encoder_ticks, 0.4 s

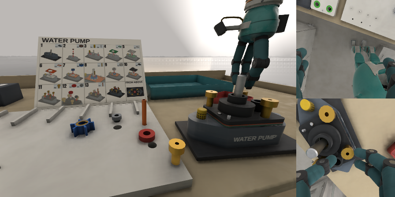R joints 62 106 -46 122 106 -85 82, 343 -395 133, -1 0 -100, 70 -72 0, 30, tips 0 -24 145, 12 22 146, -12 23 146. L joints 138 85 -82 101 -51 115 -37, 344 275 398, 0 0 -100, 0 -100 0, 126, tips 0 75 145, 12 -74 147, -12 -74 147. Torso joints 472. Base. Head -29 18. Camera 190 -45 187, 83 -45 -31, -48 -88 0
2756,3253,1521,3434,3253,1076,2979,30,0,-24,145,12,22,146,-12,23,146,3622,3011,1111,3193,1470,3353,1631,126,0,75,145,12,-74,147,-12,-74,147,472,0,0,2048,1723,2256

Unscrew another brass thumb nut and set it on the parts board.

2733,3247,1508,3443,3228,1107,2986,30,0,-24,145,12,23,146,-12,23,146,3622,3011,1111,3193,1470,3353,1631,126,0,75,145,12,-74,147,-12,-74,147,472,0,0,2048,1725,2255
